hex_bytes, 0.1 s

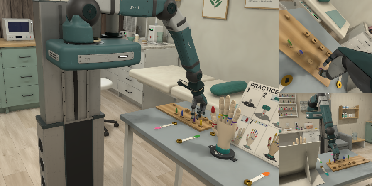R 310 539 1310, -21 97 -14, 81 26 52, 7, tips 15 31 125, 15 62 125, 7 44 74. Base. Camera 587, 1 31 95, 100 -5 0

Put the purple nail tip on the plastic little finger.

800800800800800800F328008258008037E4801800800800800800800
